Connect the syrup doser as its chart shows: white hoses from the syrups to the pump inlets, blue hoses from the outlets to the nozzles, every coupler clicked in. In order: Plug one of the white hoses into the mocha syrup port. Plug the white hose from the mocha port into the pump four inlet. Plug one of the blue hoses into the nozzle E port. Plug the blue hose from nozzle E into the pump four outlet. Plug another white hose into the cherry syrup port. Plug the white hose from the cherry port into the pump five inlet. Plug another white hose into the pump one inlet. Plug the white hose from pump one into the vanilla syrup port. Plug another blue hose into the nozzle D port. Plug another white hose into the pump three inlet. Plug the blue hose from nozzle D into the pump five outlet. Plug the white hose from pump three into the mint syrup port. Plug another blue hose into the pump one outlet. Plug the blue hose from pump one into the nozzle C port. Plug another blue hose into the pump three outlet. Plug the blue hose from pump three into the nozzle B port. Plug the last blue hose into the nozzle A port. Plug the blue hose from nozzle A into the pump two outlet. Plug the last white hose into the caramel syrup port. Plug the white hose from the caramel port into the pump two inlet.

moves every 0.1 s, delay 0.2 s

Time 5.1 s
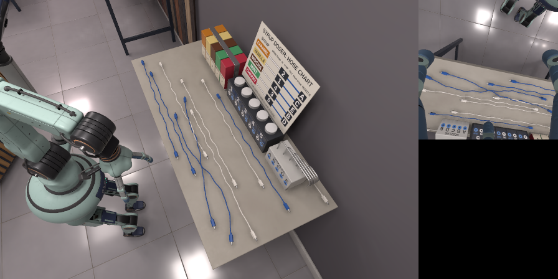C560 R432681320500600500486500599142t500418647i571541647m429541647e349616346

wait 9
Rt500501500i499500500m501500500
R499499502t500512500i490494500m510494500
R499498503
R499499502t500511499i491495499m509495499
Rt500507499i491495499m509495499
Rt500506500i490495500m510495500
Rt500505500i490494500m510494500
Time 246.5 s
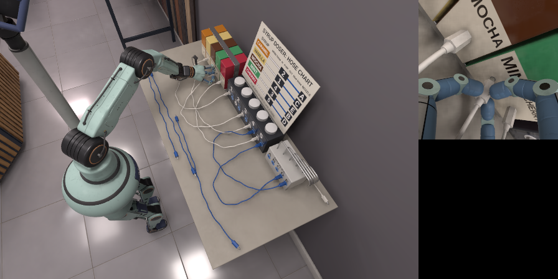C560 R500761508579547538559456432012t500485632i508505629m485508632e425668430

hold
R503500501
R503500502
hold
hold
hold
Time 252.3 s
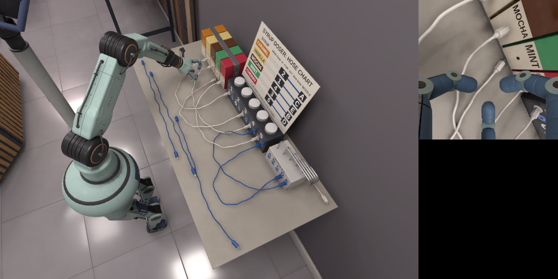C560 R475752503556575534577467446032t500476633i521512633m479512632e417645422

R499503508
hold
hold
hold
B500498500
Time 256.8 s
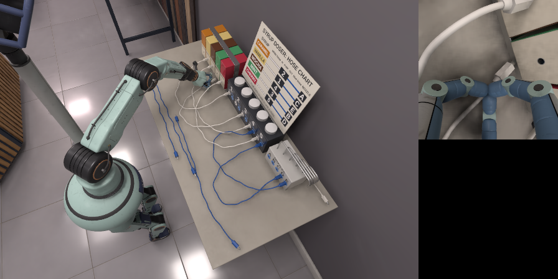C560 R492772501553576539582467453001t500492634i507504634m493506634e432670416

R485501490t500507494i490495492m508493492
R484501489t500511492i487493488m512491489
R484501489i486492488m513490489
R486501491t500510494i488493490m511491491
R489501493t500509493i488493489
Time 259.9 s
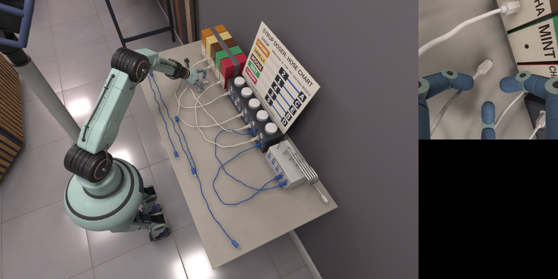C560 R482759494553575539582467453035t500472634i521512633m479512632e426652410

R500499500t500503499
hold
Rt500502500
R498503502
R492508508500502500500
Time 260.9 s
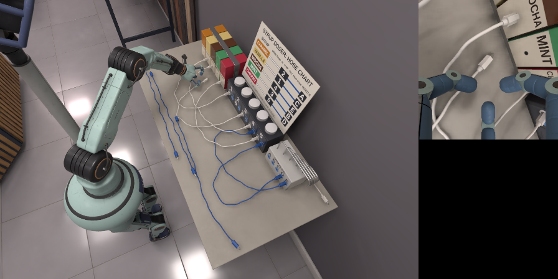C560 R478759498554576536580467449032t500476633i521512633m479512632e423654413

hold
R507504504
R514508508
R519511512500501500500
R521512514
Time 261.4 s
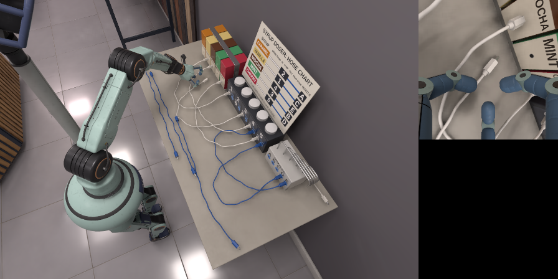C560 R478760500555576536579467448032t500476633i521512633m479512632e422657415

R517515511
R513518508
R508516504
R503513502
R500509501
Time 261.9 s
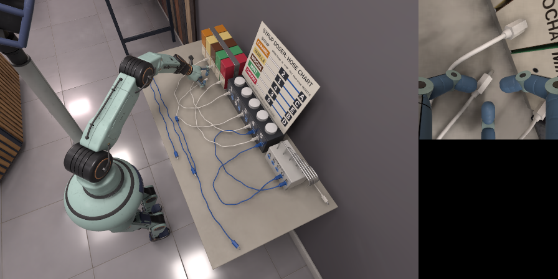C560 R487768506555576535579467448032t500476633i521512633m479512632e427669418

Rt500505500i495497500m505497500
R500506500t500511500i490494500m510494500
R501506500t500511500i489494500m510494500
Rt500500499i498499499m501499499
R502505499t500503498i496497497m505497497
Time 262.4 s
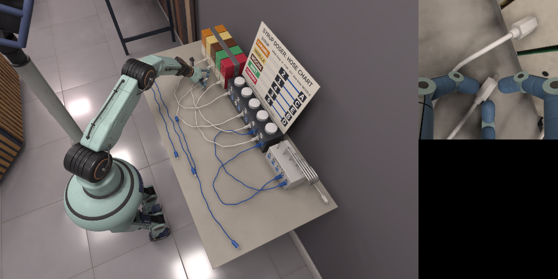C560 R487771506554576536579468447023t500481632i517510633m483510633e427672419

Rt500505497i495497496m507495495
hold
R501504499m505495497
R501502499
R501497499m505494496
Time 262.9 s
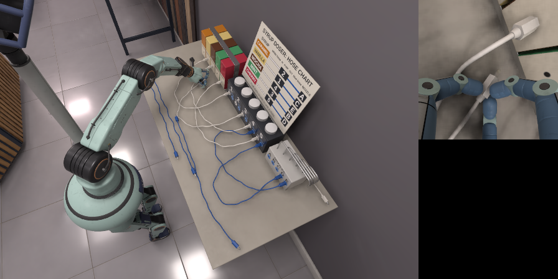C560 R487771507554576536579468447011t500484633i509505630m488509632e427673419

R501491499
R501484499
R500479500
R499478500
R499480500
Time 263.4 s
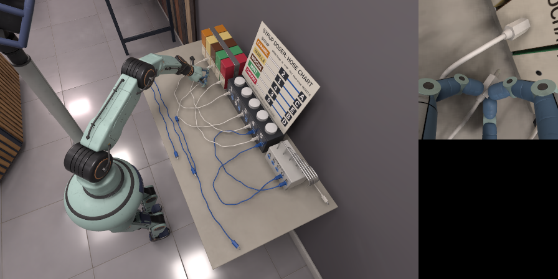C560 R488768506555576535579468447010t500485633i507504629m488509633e427670418

R500489500
hold
hold
hold
R501495498501505499500t500506496i498499499m507494495
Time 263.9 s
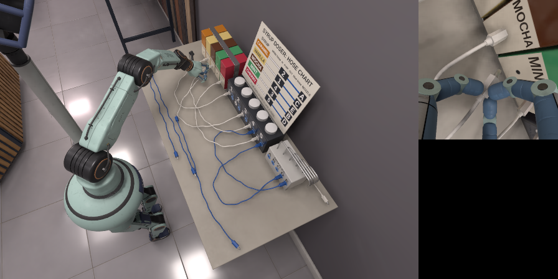C560 R487760506555576535579467448010t500485633i507504629m488509633e426665417

R504491496502511497500t500507496i497498498m508493494
R507494497503513496500
R509502498503514496500m508492494
R509507500503515496500i498499500
R508509501503514496500
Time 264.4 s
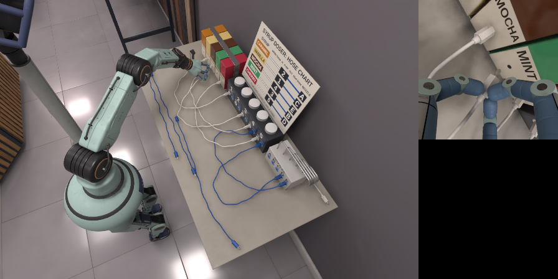C560 R489758505562573530570466438009t500485633i506504628m488510633e425665417

R508510501503511496500
R508510501502507497500
R506507500
hold
R500500500t500507495i499500500m508491492
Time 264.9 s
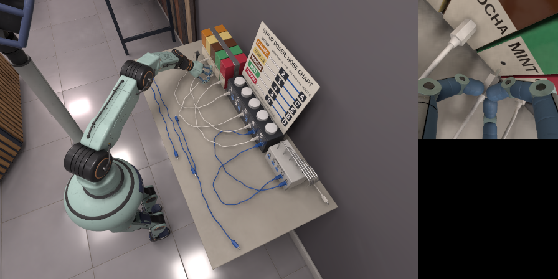C560 R494762505571568519553466422008t500485633i506503628m488510634e424677422

hold
hold
hold
R503499503501501499500t500508495i498499500m510490491
R504498505501502498500
R503499503t500509494
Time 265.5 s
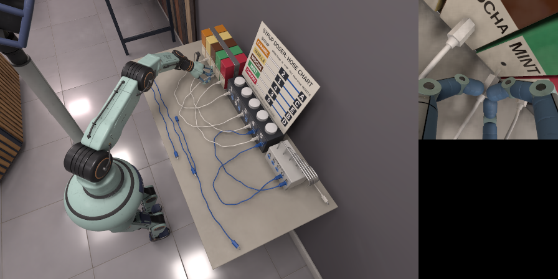C560 R495763505572567519553466422008t500485633i506503628m488510633e424678422

R501499501m510489490
hold
hold
hold
R500500501
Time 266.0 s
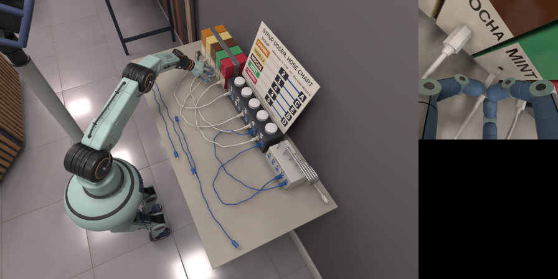C560 R496762506573566518551466421008t500485633i506503628m488510633e424681422

R502501500
R504503500
R505503499
R504503500500500499500
R502500501502500495500i499500501
R501497501503500492500
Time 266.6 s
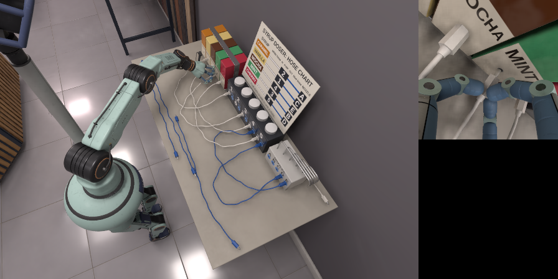C560 R498763506573566518551466421008t500485633i506503628m488510633e425682422

R501495501504500491500i500500502
R502496501504500491500i496497498m511491492
R503497501504500491500
R504497501504500492500
R505498502503500494500
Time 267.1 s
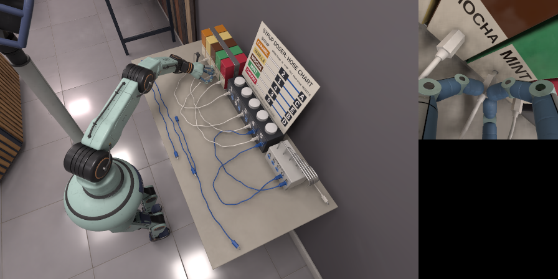C560 R498761507582553522546464419008t500485633i506503629m488510634e423682423

R506499502502500496500
hold
hold
hold
R503499501t500507496i500500499m508493493
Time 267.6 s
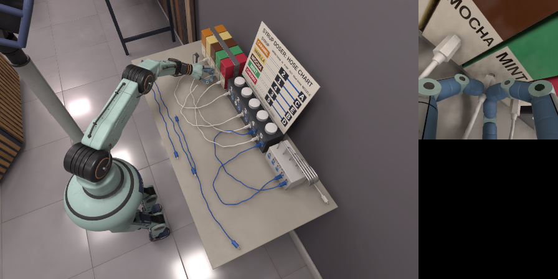C560 R499761507585547524543464417008t500485633i505503629m488510634e423684423

R502499500t500501498i506503502m502496496
R501500500500499499500t500498500i510505504m498499499
R499501499497494497500t500497500i509505504m497499499
R496503497495489495500m497499500
R495503496495487495500t500498500m497499500
R495503497496489497500t500501500i496498501m503497500
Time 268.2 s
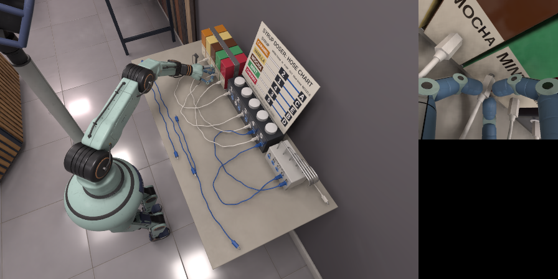C560 R499761507585545528547460421017t500483633i513508632m486509633e423682423

R498501499498494498500i496498500
R501501500t500501500i496498500m505498500
R502500501t500504498i496498497m504498497
R502498501t500511493i487493490m513493490
R503498501t500505500i500500501m501500500
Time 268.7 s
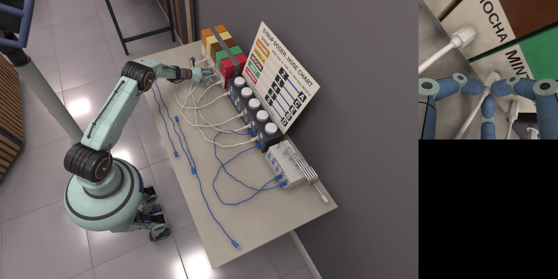C560 R497762507583542537555455430012t500483633i511506633m488506633e424678422

R505498501t500503498i496497497m505497497
R508499502t500509494i488493491m513492490
R511499503t500514488i482489484m520488482
R513499504500500500500t500514489i483491486m519490484
R515499504t500515490i483491486m519490485
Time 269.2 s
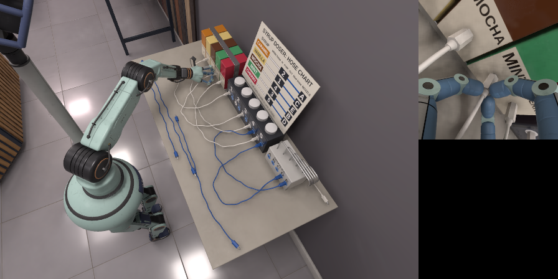C560 R498761507583542537555455430010t500485632i509505631m489506632e425678421

R515498504i482491486m520490485
R515498505t500517489i481490484m521489483
R515500504t500518488i480489483m522489482
R515503504i480489482
R515504504m523488482
